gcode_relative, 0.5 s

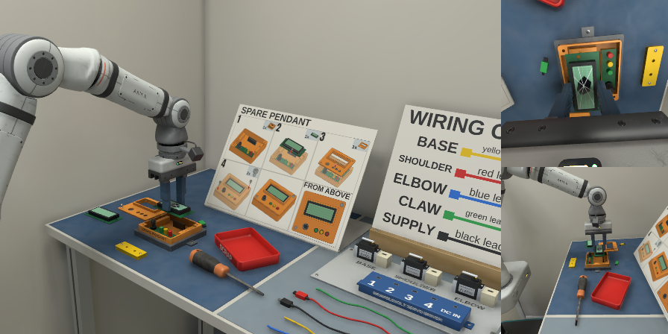R 598 -3 81, 0 0 -100, -100 9 0, 35. Camera -247 -787 566, 79 52 -32, 56 -83 2

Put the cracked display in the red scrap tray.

G91 G1 X7.7 Y-67.7 Z-0.9 A0.0 B0.0 C-8.8 S0.0
